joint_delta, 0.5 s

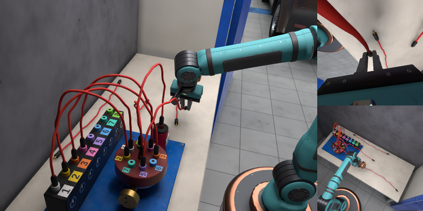R joints 0 -8 117 -21 78 110, 538 -80 94, -9 -35 -93, 97 -24 0, 15. Base. Camera 600 834 704, 4 -83 -56, -99 -10 7

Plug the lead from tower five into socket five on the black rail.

R536571336688528321485 B500500500
